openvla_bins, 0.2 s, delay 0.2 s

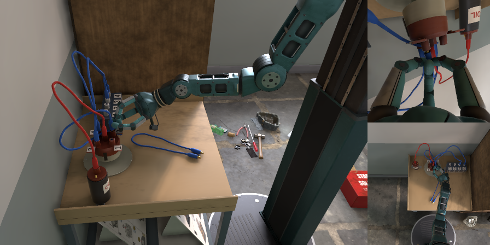R -218 -5 908, -82 44 -37, 36 -11 -93, 9, tips 0 -10 151, 12 7 149, 12 -7 130. Base. Camera 705, 5 -79 -62

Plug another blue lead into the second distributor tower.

128 128 129 128 128 128 9 128 128 128 128 128 128 128 128 128 128 128 128
